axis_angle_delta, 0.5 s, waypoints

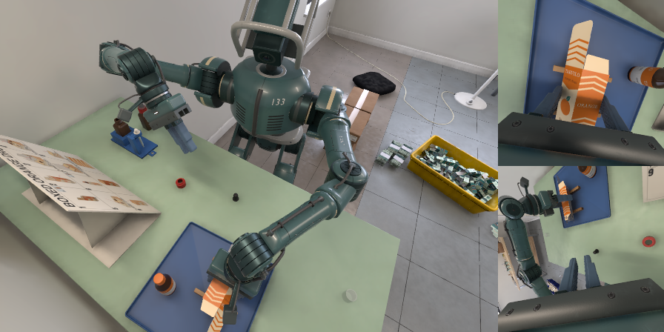R 424 -83 239, 20 60 -77, 0 -79 -61, 14. L 641 115 46, 15 -22 -96, -7 -98 21, 68. Base. Camera 742 188 672, -59 -20 -78, -37 93 5

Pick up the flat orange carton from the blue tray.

right position: 0.0 0.0 0.0
left position: 0.0 0.7 -0.8; rotation: 0.99 -0.11 0.00 11.3; gripper: 5.7
base: 0.0 0.0 0.0
